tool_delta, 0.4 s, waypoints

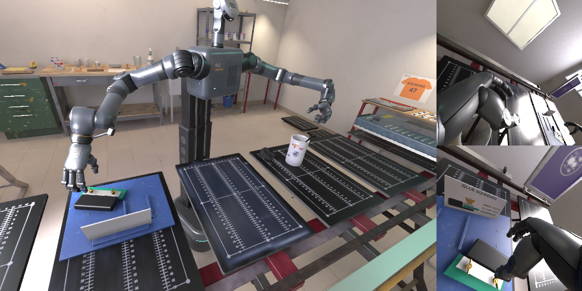R -432 509 572, -2 99 17, -6 17 -98, 71, tips 17 3 124, 28 90 125, 6 91 125, -17 91 121. L 514 345 971, -91 23 -35, -41 -27 87, 42, tips 17 -18 123, 26 -76 125, 6 -76 124, -13 -40 66. Base. Camera 648, 4 50 86, 100 -8 0

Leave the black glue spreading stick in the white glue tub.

done
